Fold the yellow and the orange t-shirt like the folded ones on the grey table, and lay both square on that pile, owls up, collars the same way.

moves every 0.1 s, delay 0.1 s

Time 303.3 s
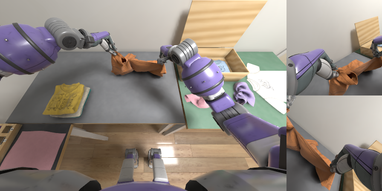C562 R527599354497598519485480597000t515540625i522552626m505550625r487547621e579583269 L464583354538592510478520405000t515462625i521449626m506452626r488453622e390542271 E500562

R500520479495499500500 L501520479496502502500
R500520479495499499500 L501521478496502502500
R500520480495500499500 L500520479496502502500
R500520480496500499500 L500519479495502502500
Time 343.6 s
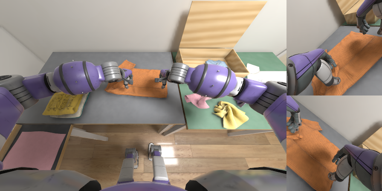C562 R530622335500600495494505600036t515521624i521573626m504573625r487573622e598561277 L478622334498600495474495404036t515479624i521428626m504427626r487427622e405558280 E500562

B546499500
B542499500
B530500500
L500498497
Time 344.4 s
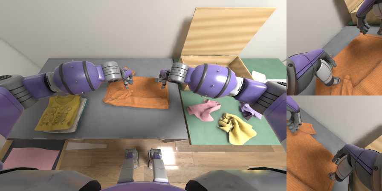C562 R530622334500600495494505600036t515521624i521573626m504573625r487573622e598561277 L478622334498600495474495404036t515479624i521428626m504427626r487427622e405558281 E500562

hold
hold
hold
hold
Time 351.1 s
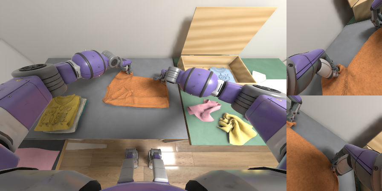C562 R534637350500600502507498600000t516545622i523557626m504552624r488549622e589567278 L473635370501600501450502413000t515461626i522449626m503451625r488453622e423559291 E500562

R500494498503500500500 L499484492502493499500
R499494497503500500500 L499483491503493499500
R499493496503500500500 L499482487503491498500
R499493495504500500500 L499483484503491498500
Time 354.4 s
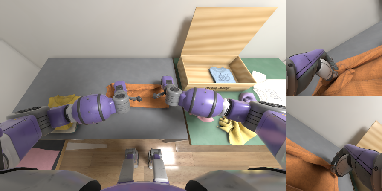C562 R533633337502595530506470595010t516537623i521562625m504561625r487562622e596573267 L469631327491595529528530409008t515464624i522441626m504440625r487438622e410579264 E500562

R500500501494500501500t500490501i500506500m500507500 L500499504494502498500t500511500i499491499m500491500r501493499
R500499501494500501500t500497500 L500499503494502498500t500502500m500496501
R501499501494500500500 L499499501494502499500r500499500
R500499501493500500500 L499500500494503499500i501501500
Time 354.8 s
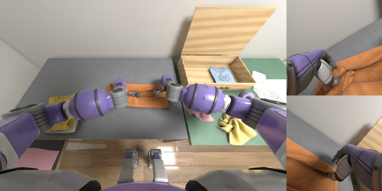C562 R533632338501598522507478597034t515522624i521572625m504571625r487572622e596571268 L469630328495598521526521406035t515479624i520428625m504429625r488428621e409577266 E500562

R500499500493500501500 L499499500494503498500
R500499500494500501500 L500499501494503498500
R501500499495500500500 L501498500495503499500
R500499500495500500500 L500499500496502499500
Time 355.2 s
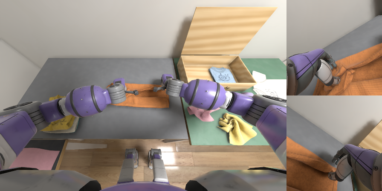C562 R533632337501599513507487599034t515522624i521571625m504571625r487572622e596569270 L469630328497599513522513403034t515478624i521429625m504429626r488428621e407575267 E500562

R500498500496500500500 L499499499496502499500
R500495498496499500500e502492505 L499496498495503499500
R500491496495497500500 L499491497495506499500
R500486495494495500500 L499485496494509499500e488484504
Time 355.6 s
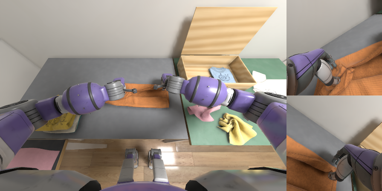C562 R533631336501600507506493600034t515522624i521571625m504571625r487572622e596568272 L469629327499600506518507402034t515478624i521429625m504429626r488428621e406573267 E500562

R500484493494493500500 L497483495494511499500e486482504
R499482493496491500500 L496482495496512500500e484482501
R498481493498490500500 L495482495498513500500
R498482494499491500500 L496483496500512500500
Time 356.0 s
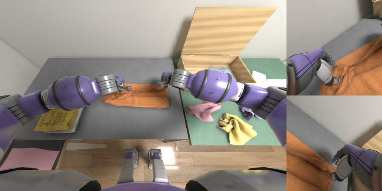C562 R533624333500600500495500600034t515522624i521571625m504571625r487572622e600562273 L468622325500600500503500400034t515478624i521429625m504429626r488428621e401566268 E500562

R498486494500493500500 L496486498500509500500
R499492497500496500500 L498493498500505500500
R499498499500498501500
L500500500
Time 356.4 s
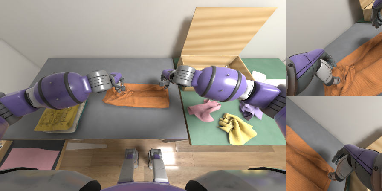C562 R532619332500600500486500599034t515522624i521571625m504571625r487572622e603559273 L467617324500600500491500400034t515478624i521429625m504429626r488428621e396561267 E500562

R500500500500500500500
hold
hold
R499500503498501500500 L500500504498499500500
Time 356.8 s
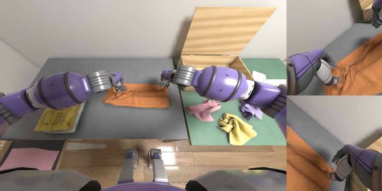C562 R532619332500600500486500599034t515522624i521571625m504571625r487572622e603559272 L467617324500600500492500400034t515478624i521429625m504429626r488428621e396561267 E500562

R497501507497502500500 L500501508496497500500
R496501510495502500500 L501501511495496499500
R497501511494503499500 L502501512494495499500
R497501511494503499500 L502501512493494500500
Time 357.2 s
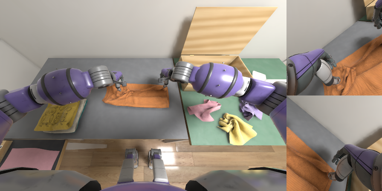C562 R531620334500600495489505599034t515522624i521571625m504571625r487572622e601559275 L467618327501600495496495400034t515478624i521429625m504429626r488428621e398561269 E500562

R496502511494504500500 L502502511493493500500
R496503511493504500500 L501503510492493500500
R496503509492504499500 L501504510492493500500
R497505507492504499500 L501504508491493499500
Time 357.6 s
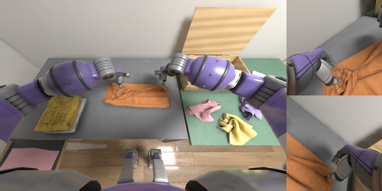C562 R530621338500599485494515599034t515522624i521571625m504571625r487572622e595559280 L468619331502599484505483402034t515478624i521429625m504429626r488428621e402562274 E500562

R498505506492504499500e489497510 L501505506491492499500
R499507504493504500500 L501506504492492500500
R500509502493504500500 L501509503493493500500
R500514500494504500500 L500514500493494499500
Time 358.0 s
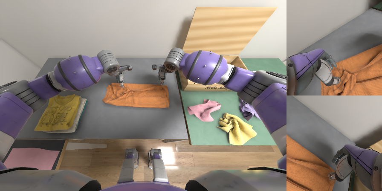C562 R529623340500597474500526597034t515522624i521571625m504571625r487572622e591559284 L468621333505596472516472405034t515478624i521429625m504429626r488428621e407563278 E500562

R501516500495503500500 L500516499494494499500
R500518499496503500500 L500517498495495499500
R500515499496502500500 L501515498497496499500e504503501
R500509496 L501510495498497499500
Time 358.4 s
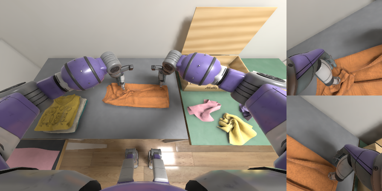C562 R529630340498594467505533594034t515522624i521571625m504571625r487572622e587561285 L468627333509593465523464410034t515478624i521429625m504429626r488428621e411565279 E500562

R500503493 L502502491
R500501489 L503499487
R500501486 L504499485
R501501485 L505498484
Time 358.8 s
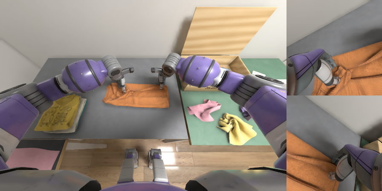C562 R529631336498594466505534594034t515522624i521571625m504571625r487572622e587562284 L469629329510593464524462410034t515478624i521429625m504429626r488428621e410566278 E500562

R501501483 L506498482
R500501481 L507498479
R500501479e509500493 L508497477
R499499482501500500500e508498494 L506494480501501501500
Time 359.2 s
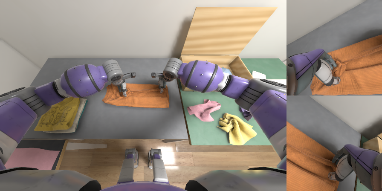C562 R529632329498594466505534594034t515522624i521571625m504571625r487572622e591563281 L472628320510593464524463410034t515478624i521429625m504429626r488428621e409567276 E500562

R499495486503498500500 L504492483502502501500
R499489490504496500500 L502487487504504501500
R498483492505496500500 L501484491506506501500
R498482494506495500500 L499484496507507501500
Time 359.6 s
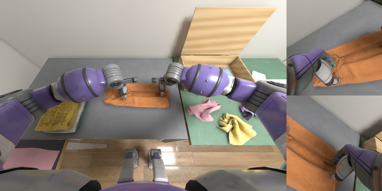C562 R529629324499595470502530595034t515522624i521571625m504571625r487572622e594563278 L474624314508594468521467408034t515478624i521429625m504429626r488428621e407567274 E500562

R498485495506494500500 L497487499506507501500
R499489496505494500500 L495490500506507501500
R498490496504494501500 L493491501505507501500
R498492496504494501500 L491493502505507501500
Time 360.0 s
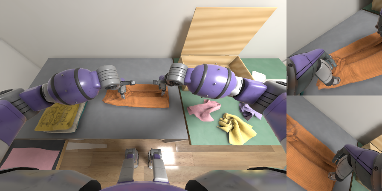C562 R528623322501598478494522597034t515522624i521571625m504571625r487572622e598561277 L472619314503597477512476404034t515478624i521429625m504429626r488428621e403565273 E500562

R498493497504495500500 L490494503505506500500
R499495498503495500500 L489496503505505500500
R499495498503496500500 L489497504504505500500
R500497499503497500500 L490499504503504501500
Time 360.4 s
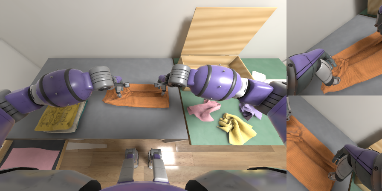C562 R528620321502599483486517598034t515522624i521571625m504571625r487572622e600560275 L468616315501599483504483401034t515478624i521429625m504429626r488428621e398562270 E500562

R499498499502497500500 L492500504503503501500
L495500502
hold
hold
